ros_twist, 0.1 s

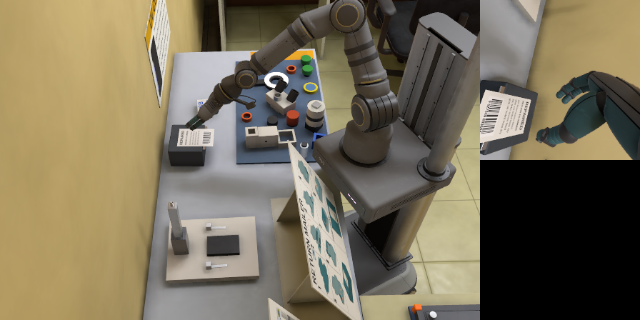R 458 -297 178, 22 -54 -81, 92 38 0, 55, tips 13 6 105, 17 73 105, 3 73 105. Base. Camera 792 702 1225, -27 -59 -76, -89 45 -3

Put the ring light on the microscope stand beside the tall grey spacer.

twist: {linear: {x: -0.161, y: -0.173, z: -0.065}, angular: {x: 0.08, y: 0.04, z: -0.52}}
gripper: {position: 0.055}
thumb: {thumb_x: 0.000, thumb_y: 0.000, thumb_z: 0.000}
index: {index_x: 0.000, index_y: 0.000, index_z: 0.000}
middle: {middle_x: 0.000, middle_y: 0.000, middle_z: 0.000}
cmd_vel: {linear: {x: 0.000, y: 0.000}, angular: {z: 0.00}}
